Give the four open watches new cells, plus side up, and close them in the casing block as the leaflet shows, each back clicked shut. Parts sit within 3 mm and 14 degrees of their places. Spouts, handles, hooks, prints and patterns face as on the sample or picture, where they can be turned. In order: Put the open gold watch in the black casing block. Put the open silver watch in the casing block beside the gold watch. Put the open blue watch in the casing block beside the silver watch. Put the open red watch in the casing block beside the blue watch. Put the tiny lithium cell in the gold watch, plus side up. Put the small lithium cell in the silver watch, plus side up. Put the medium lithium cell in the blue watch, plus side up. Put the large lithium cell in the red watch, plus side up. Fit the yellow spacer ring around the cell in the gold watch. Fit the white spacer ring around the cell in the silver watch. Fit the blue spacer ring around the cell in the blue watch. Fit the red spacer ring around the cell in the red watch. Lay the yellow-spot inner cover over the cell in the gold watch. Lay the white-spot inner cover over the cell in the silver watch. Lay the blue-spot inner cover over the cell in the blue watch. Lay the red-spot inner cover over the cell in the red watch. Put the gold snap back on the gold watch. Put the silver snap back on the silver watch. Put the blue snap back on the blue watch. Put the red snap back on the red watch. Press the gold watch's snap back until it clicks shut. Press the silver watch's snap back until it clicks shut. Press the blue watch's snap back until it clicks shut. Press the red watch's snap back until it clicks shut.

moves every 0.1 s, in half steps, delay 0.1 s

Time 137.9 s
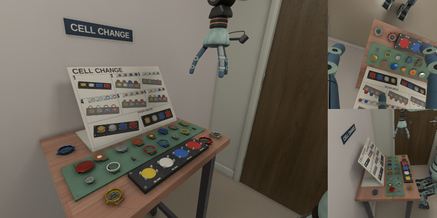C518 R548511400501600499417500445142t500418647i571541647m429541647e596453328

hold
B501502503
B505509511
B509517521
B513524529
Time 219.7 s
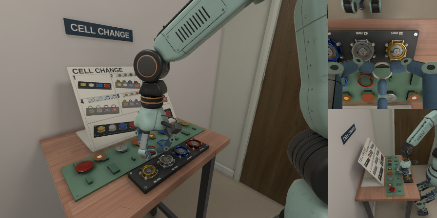C518 R496568347499600500403499475031t500476632i520511632m480511632e563454324

R534528506
R515520502
hold
hold
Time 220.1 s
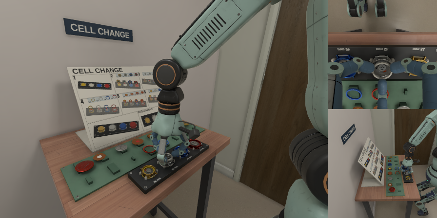C518 R505572349500600500403500475031t500476632i520511632m480511632e567453323

hold
R499504502
R499508502
R499508502
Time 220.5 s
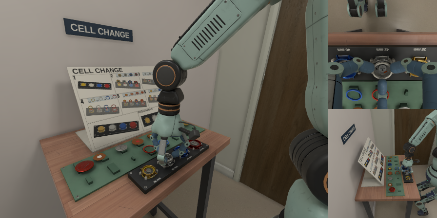C518 R505573349500600500403500475031t500476632i520511632m480511632e566453323

R498506499
R498504499
R500502500
hold
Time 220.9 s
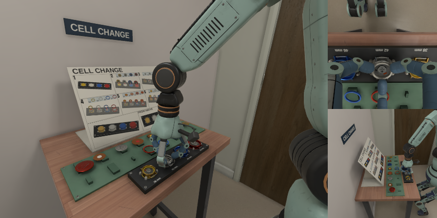C518 R505574349500600500403500475031t500476632i520511632m480511632e565454324

hold
Rm501499499
Rt500501500i499499500m500499500
Rt500499500i501501500m499501500
Rt500496500i503502500m497502500
Rt500494500i505503500m495503500
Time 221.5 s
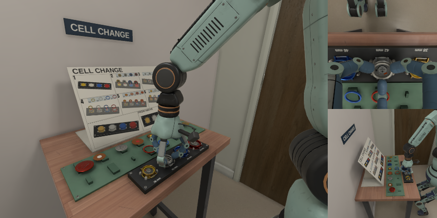C518 R505574349500600500403500475032t500476632i521512632m479512632e565454324

hold
hold
hold
R500498500i501501500m499501500
R501486503
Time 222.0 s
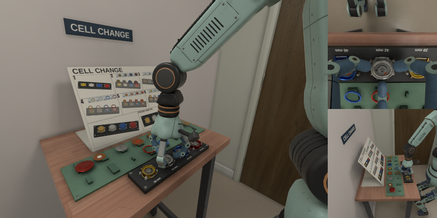C518 R505574349500600500403500475043t500470632i525514632m475514632e565454324

R499476509
R498474531
R495476560
R493486582
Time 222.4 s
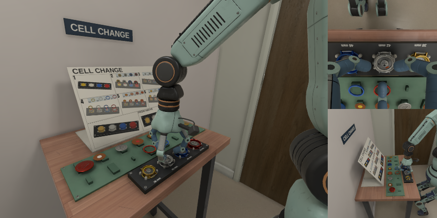C518 R505570352500600500403500475044t500470632i526515632m474515632e567453323

R493496595
R494510589
R494522573
R497530545
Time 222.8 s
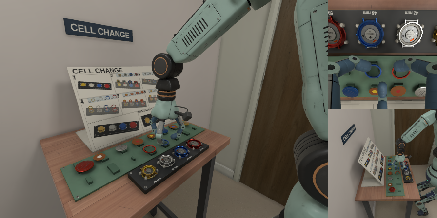C518 R503569371500600499403500475044t500470632i526515632m474515632e560456329

R498532522
R499520509
hold
hold
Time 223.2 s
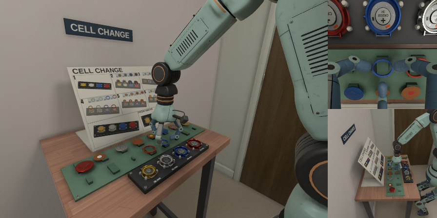C518 R503575377500600499403500475044t500470632i526515632m474515632e556458334

hold
R500506500
R500510500
R500512500
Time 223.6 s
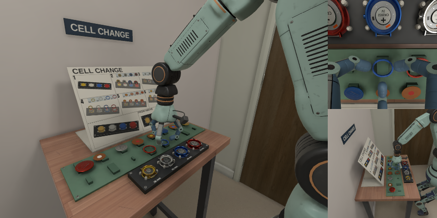C518 R503575377500600500403500475044t500470632i526515632m474515632e556458334

R500510500
hold
hold
hold
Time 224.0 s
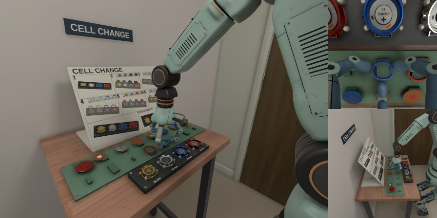C518 R503577377500600500403500475044t500470632i526515632m474515632e555459334

Rt500506500i496498500m504498500
hold
Ri496498500m504498500
Rt500503500i496498500m504497500
Rt500499499i499499499m501499499
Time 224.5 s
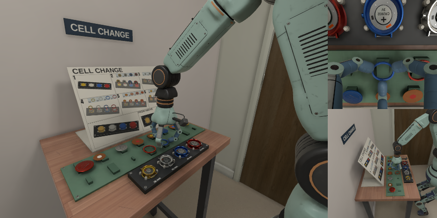C518 R503577377500600500403500475035t500475632i523513632m478513632e555459334

Rt500500499i498499499m502499499
R500500500
R500494500i498499499
R502482497
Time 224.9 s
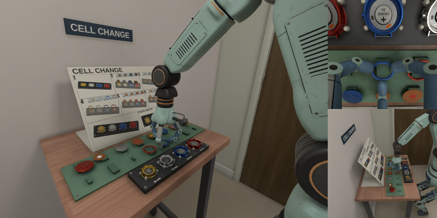C518 R503577377500600500403500475035t500475632i522513632m478513632e555459334

R506466494
R519460479
R543468455
R555482442
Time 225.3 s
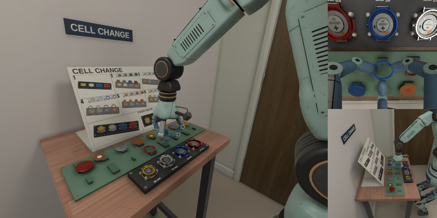C518 R506570374500600500403500475035t500475632i522513632m478513632e559456330

R559498440
R546512453
R530522469
R515520483
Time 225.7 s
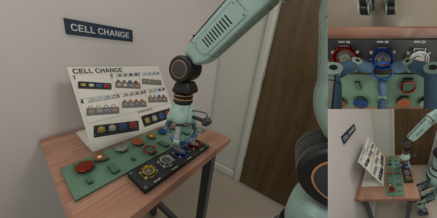C518 R517570363499600500403500475035t500475632i522513632m478513632e570452321

R504510493
hold
hold
R499504502
R501508503
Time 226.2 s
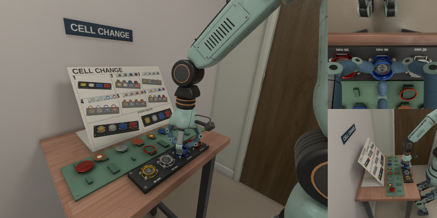C518 R518572361500600500403500475035t500475632i522513632m478513632e571452321

R501510503
R500508500m501499499
hold
hold
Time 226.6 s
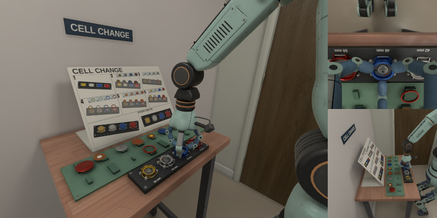C518 R518574361500600500403500475035t500475632i522513632m478513632e569453322

hold
Ri499499500m501500500
Rt500501500i499500500m500500501
Rt500498500i502501500m498501500
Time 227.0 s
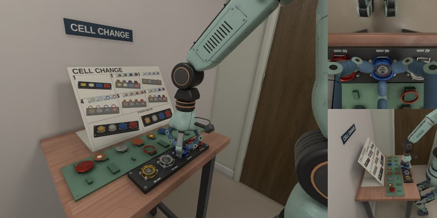C518 R518574361500600500403500475035t500475632i522513632m478513632e569453322

Rt500495501i504502500m496502500
Rt500494500i505503500m495503500
hold
Rt500498500
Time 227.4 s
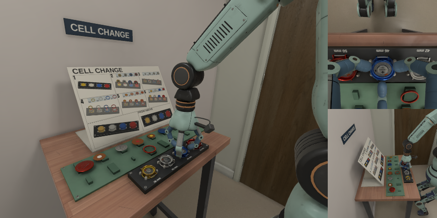C518 R518574361500600500403500475044t500470632i526515632m474515632e569453322

hold
R499494502
R497480501
R480474502
R455474506
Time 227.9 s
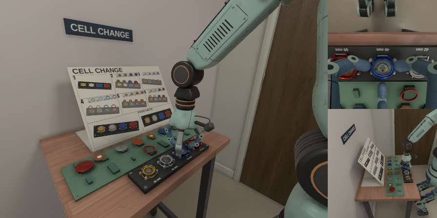C518 R518572361500600500403500475047t500468632i527516632m473515632e570452321

R428482511
R413492514
R411504513
R419516511
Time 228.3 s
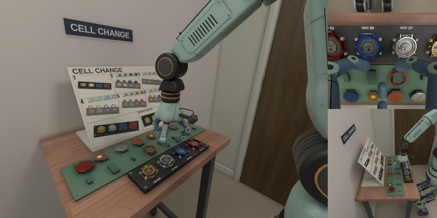C518 R504568363500600500403500475047t500468632i527516632m473515632e564454326

R442526508
R469532505
R487526502
hold
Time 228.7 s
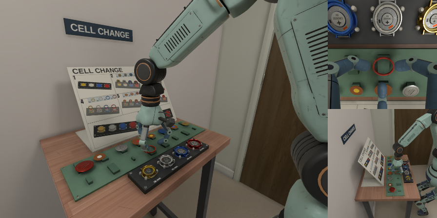C518 R491573365501600500403501475047t500468632i527516632m473516632e552459332

hold
R502500501
hold
hold
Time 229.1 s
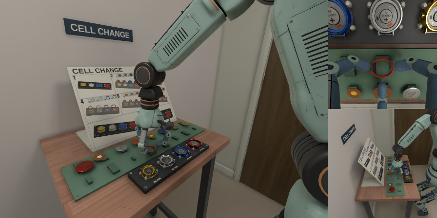C518 R491575365500600500403500475047t500468632i527516632m473516632e552459332

R500504500
R500510500
R500512500
R500510500
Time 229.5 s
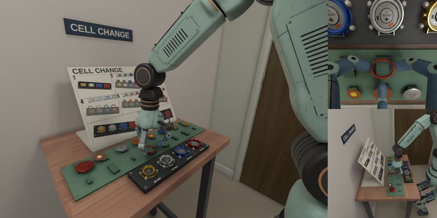C518 R491576365500600500403500475047t500468632i527516632m473516632e551459332

hold
R500502500
hold
hold
Rt500504500i496498500m504498500
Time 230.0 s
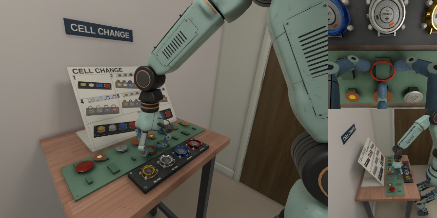C518 R491577365500600500403500475047t500468632i527516632m473516632e550460333

hold
Ri496498500m504498500
Rt500506500i496497500m504498500
Rt500502499i499499499m502499499
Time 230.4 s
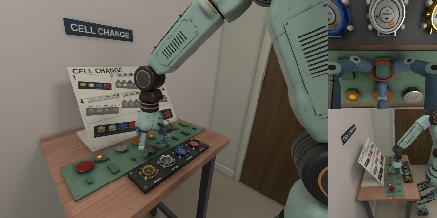C518 R491577365500600500403500475040t500472633i524514632m476514633e550460333

Rt500502499i498498499m502499499
hold
R500498500i498499499
R500490500
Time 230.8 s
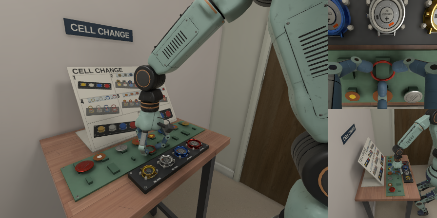C518 R491577365500600500403500475039t500473632i524514632m476514632e550460333

R504476500
R512464503
R537464508
R565470513
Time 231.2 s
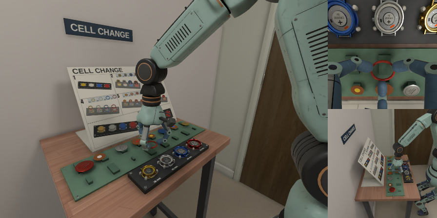C518 R493571366500600500403500475039t500473632i524514632m476514632e554458331

R589482518
R603490522
R605496523
R601498522
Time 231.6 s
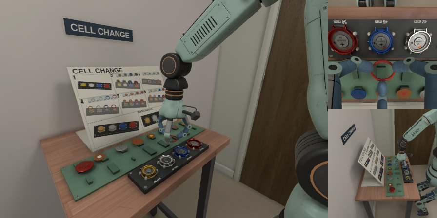C518 R512568370499600500403499475039t500473632i524514632m476514632e565454325

R588506520
R570514516
R547522511
R525524505
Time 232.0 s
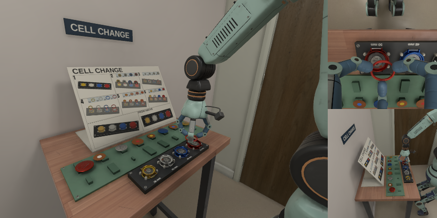C518 R530570373499600500403499475039t500473632i524514632m476514632e571452320

R511516502
R502506501501500498500i497500499m503499499
hold
Rt500501500
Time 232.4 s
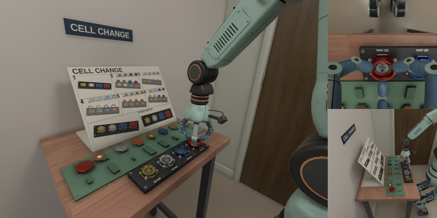C518 R532572374500600500403500475039t500473632i524514632m476514632e570452321

hold
R500504500
R500506500
R502508501
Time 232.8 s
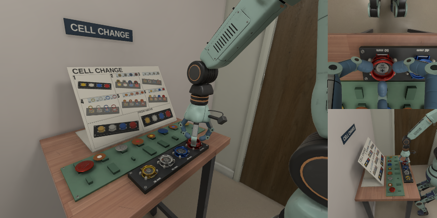C518 R532573374500600500403500475039t500473633i523515632m476514632e570452321

R500508500
R500504500
hold
hold
Ri498499499m502499499
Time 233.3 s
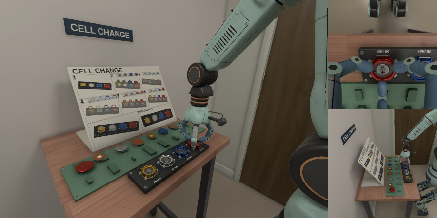C518 R532574374500600500403500475039t500473633i523515632m476514632e569453322

Rt500501500i499500500m501500500
Rt500499500i501501500m499501500
Rt500496500i503502500m497502500
Ri504502501m496502500
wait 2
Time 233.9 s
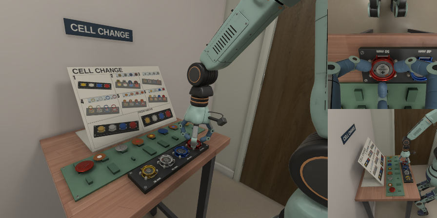C518 R532574374500600500403500475045t500470633i526516632m474515632e570453322

Rt500499500i501500500
R500498500
R500490500
R500482500
R500486500
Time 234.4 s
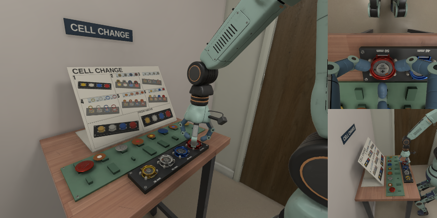C518 R532573374500600500403500475047t500469633i527516633m472516633e570452321

R500494500
hold
hold
R497496501t500504500i496497500m504498500
R488492505
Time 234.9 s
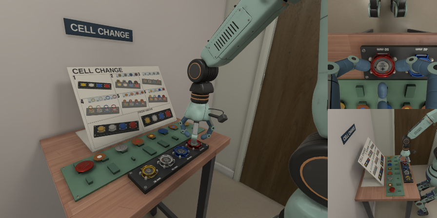C518 R532571374500600500403500475047t500469633i527516633m472516633e571452320

R464488514i496497500m504498500
R437484523t500502499i499499499m501499499
R411486536t500503499i497498499m502498499
R396492543t500501499i498499499m501499499
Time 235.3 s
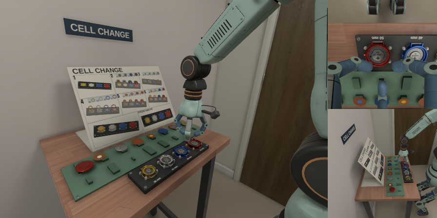C518 R524569377500600500403500475039t500473632i523513633m476514632e568453323

R387498545t500501500i497498499m503499499
R386500544t500501500
R401514537m502499500
R424528530t500500501i502501501m499500501
